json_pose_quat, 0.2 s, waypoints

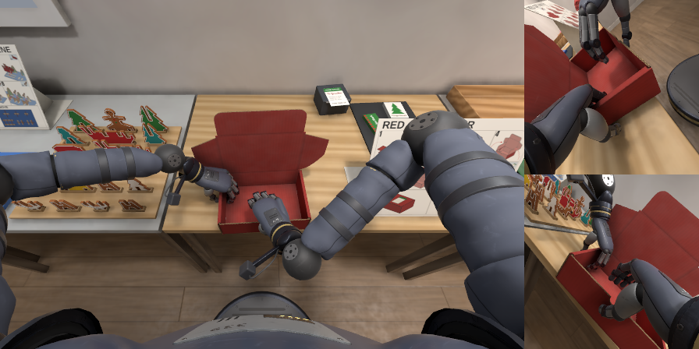R 376 10 872, 34 16 -93, 84 38 38, 52, tips 15 13 125, 21 80 125, 4 80 125, -13 80 122, -27 83 109. L 456 124 821, 0 0 -100, -4 100 0, 26, tips 14 -27 124, 21 -67 126, 4 -67 126, -13 -68 122, -28 -69 109. Base. Head 0 56. Camera 121 0 1449, 57 0 -82, 0 -100 0
{"right": {"position": [0.376, 0.010, 0.872], "rotation": [0.104, 0.531, 0.826, 0.161], "gripper": 0.052, "thumb": [0.015, 0.013, 0.125], "index": [0.021, 0.080, 0.125], "middle": [0.004, 0.080, 0.125], "ring": [-0.013, 0.080, 0.122], "little": [-0.027, 0.083, 0.109]}, "left": {"position": [0.456, 0.124, 0.821], "rotation": [0.000, -0.022, 1.000, -0.001], "gripper": 0.026, "thumb": [0.014, -0.027, 0.124], "index": [0.021, -0.067, 0.126], "middle": [0.004, -0.067, 0.126], "ring": [-0.013, -0.068, 0.122], "little": [-0.028, -0.069, 0.109]}, "base": [0.000, 0.000, 0.000], "head": [0.000, 0.969]}

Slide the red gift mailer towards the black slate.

{"right": {"position": [0.377, 0.010, 0.872], "gripper": 0.051, "thumb": [0.015, 0.014, 0.125]}, "left": {"position": [0.457, 0.124, 0.821], "gripper": 0.025, "thumb": [0.015, -0.026, 0.124], "little": [-0.028, -0.070, 0.109]}, "base": [0.004, 0.000, 0.000]}
